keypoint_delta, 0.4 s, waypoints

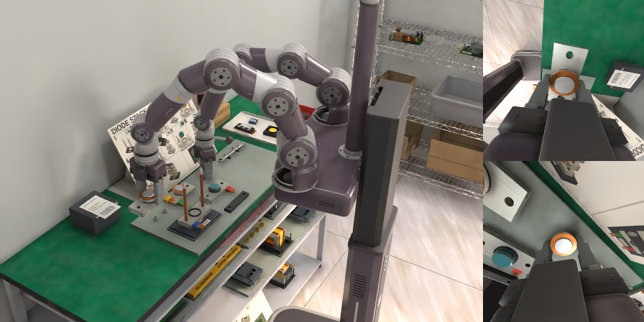R -132 1292 1885, 0 100 1, -33 -1 94, 49. L -262 1065 1436, 0 100 0, -84 0 54, 51. Base. Camera 1324, 0 55 83, 100 0 0

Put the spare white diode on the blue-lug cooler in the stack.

R500462493496499509503500490 L500499500508500494492500505 B500500500
